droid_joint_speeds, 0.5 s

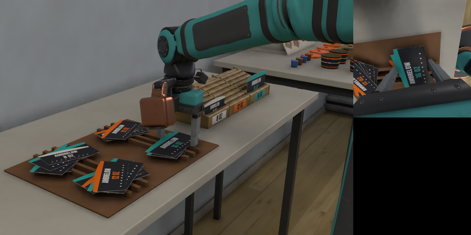R joints 28 -8 116 0 71 -120, 504 -234 26, 0 0 -100, -100 -4 0, 80. Camera 16 602 430, 48 -81 -34, -86 -51 2

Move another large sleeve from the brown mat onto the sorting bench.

[0.00, 0.00, 0.00, 0.00, 0.00, 0.00, 0.39]
